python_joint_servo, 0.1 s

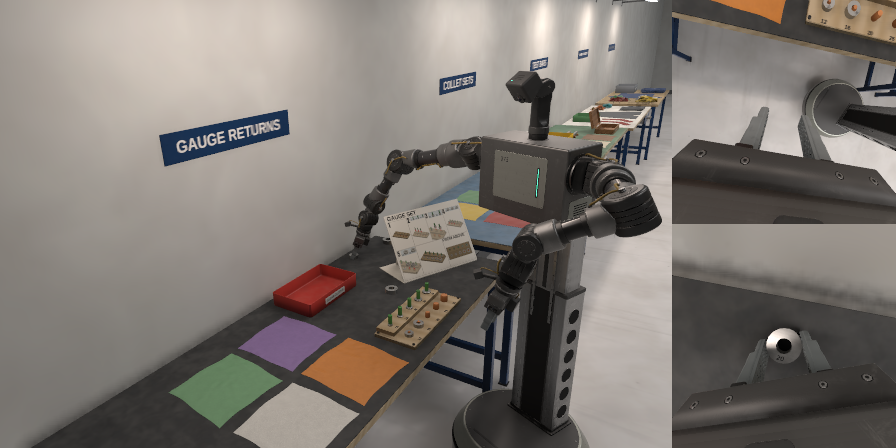R joints 51 77 -120 63 -7 1 136, 315 -786 15, 27 -26 -93, -68 -73 0, 44. L joints 99 44 -123 111 -43 -1 85, 502 233 213, 12 -32 -94, -94 -35 0, 42. Torso joints 925. Base. Camera 1478 1082 985, -47 -81 -34, -86 51 -5
right.servo_j([0.888, 1.337, -2.096, 1.104, -0.113, 0.014, 2.375])
right.gripper.move(0.044)
left.servo_j([1.725, 0.760, -2.140, 1.943, -0.754, -0.026, 1.476])
left.gripper.move(0.042)
torso.move(0.925)
base.move(0.000, 0.000, 0.000)

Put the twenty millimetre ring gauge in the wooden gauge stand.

right.servo_j([0.914, 1.367, -2.089, 1.146, -0.139, -0.002, 2.354])
right.gripper.move(0.037)
left.servo_j([1.725, 0.762, -2.140, 1.945, -0.754, -0.027, 1.476])
